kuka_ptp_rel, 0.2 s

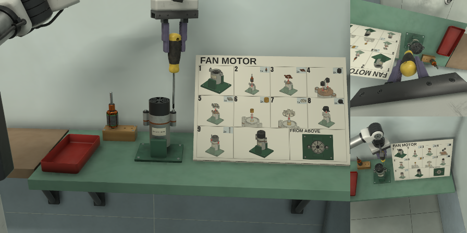R joints 1 106 77 72 78 107 81, 695 -366 306, 1 0 -100, -38 92 0, 33. Torso joints 625. Camera -285 -422 472, 94 5 -34, 6 -100 0

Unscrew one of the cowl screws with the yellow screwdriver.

PTP_REL {A1 -0.43, A2 1.10, A3 1.65, A4 0.11, A5 -1.92, A6 -1.30, A7 25.93}
GRIP(23.6)
SET_torso({t1 1.1})
